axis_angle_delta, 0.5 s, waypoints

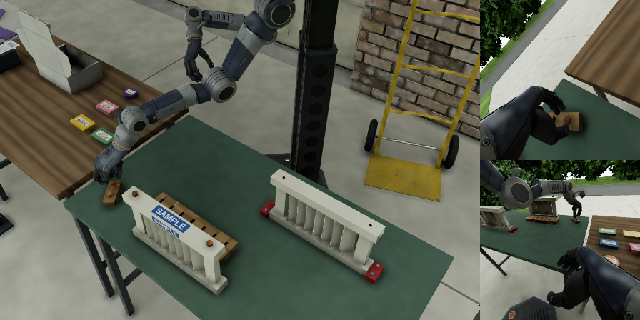R 304 -22 129, -50 41 -76, 64 77 0, 56, tips 15 11 124, 21 82 126, 4 82 125, -12 83 122, -28 85 109. L 636 427 43, 0 0 -100, -92 -40 0, 27, tips 15 -26 124, 24 -68 125, 6 -68 125, -10 -40 66, -21 -39 60. Base. Camera 279 1496 1109, -5 -72 -69, -100 8 -2

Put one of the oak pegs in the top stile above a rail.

right position: 0.0 0.0 0.0; gripper: 5.6; index: 0.0 0.1 0.0; middle: 0.0 0.0 0.0; ring: 0.0 0.1 0.0; little: 0.0 0.0 0.0
left position: -0.1 0.0 -2.2; rotation: 0.50 0.31 0.81 0.2; gripper: 2.7; thumb: 0.0 0.0 0.0; index: 0.0 0.1 0.0; middle: 0.0 0.0 0.0; ring: 0.0 0.0 0.0; little: 0.0 0.0 0.0
base: 0.0 0.0 0.0
